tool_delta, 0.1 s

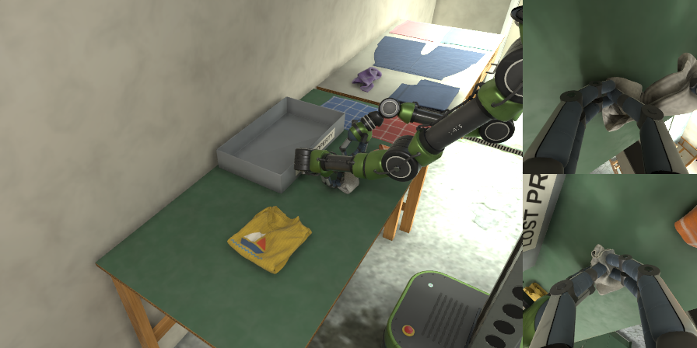R 297 927 1242, -26 97 -5, 95 26 18, 0, tips 0 -12 145, 12 3 147, -12 5 147. L 242 987 1173, 34 91 23, 76 -41 50, 0, tips 0 5 144, 12 -1 145, -12 1 145. Base. Camera 1004, -3 62 78, 100 4 0

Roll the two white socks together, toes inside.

R491496491508498496500t500510496i500491496m500491496 L499500503500500500501t500489495i500506497m500507497 B500500500
